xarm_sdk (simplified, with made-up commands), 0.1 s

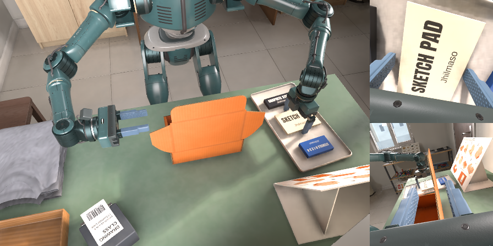R 558 -188 1001, 1 100 0, 100 -1 0, 44. L 472 351 760, 0 0 -100, 99 16 0, 110. Base. Camera 1078 -139 1617, -62 8 -78, 18 98 -5
right.set_servo_cartesian([558.2, -187.8, 1000.8, 134.2, -89.7, 135.4])
right.set_gripper_position(340)
left.set_servo_cartesian([472.5, 351.3, 759.6, -179.8, -0.2, 99.2])
left.set_gripper_position(848)
base.move(0.0, 0.0, 0.0)

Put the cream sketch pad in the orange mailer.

right.set_servo_cartesian([558.1, -187.7, 1000.8, 146.8, -89.7, 122.7])
left.set_gripper_position(539)
base.move(-0.2, -0.1, 0.0)
